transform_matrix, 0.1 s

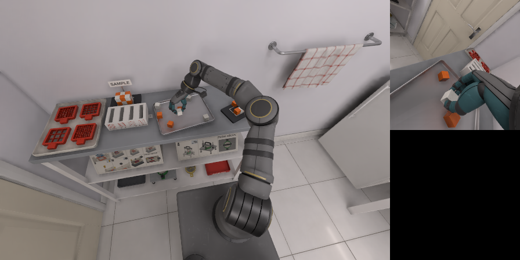R 530 130 52, -1 0 -100, -17 99 1, 18, tips 13 23 104, 18 53 105, 3 54 105. Base. Camera 13 146 596, 58 -11 -81, -18 -98 0
matrix: -0.986 -0.168 -0.005 0.530 -0.168 0.986 0.005 0.130 0.004 0.006 -1.000 0.052; gripper: 0.018; thumb: 0.013 0.023 0.104; index: 0.018 0.053 0.105; middle: 0.003 0.054 0.105
base: 0.000 0.000 0.000

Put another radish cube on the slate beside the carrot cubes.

matrix: -0.999 0.049 -0.004 0.533 0.049 0.999 0.005 0.093 0.004 0.005 -1.000 0.082; gripper: 0.003; thumb: 0.014 0.035 0.101; index: 0.017 0.045 0.103; middle: 0.003 0.049 0.104
